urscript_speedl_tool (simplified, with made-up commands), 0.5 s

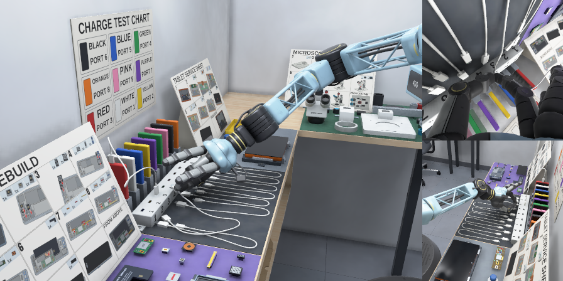R -75 521 1005, -78 55 -30, -19 -66 -72, 0, tips 0 -6 174, 30 119 161, 0 10 178, -30 120 161. Base. Camera 574, 0 36 93, 100 -1 0

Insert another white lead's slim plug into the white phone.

speedl(in_tool([-0.013, 0.037, -0.044, 0.00, 0.00, 0.00]), a=5)
rq_move(254)
set_thumb([0.000, 0.000, 0.003])
set_index([0.000, -0.026, 0.017])
set_middle([0.000, -0.003, 0.000])
set_ring([0.000, -0.024, 0.015])
set_base([0.000, 0.000, 0.000])
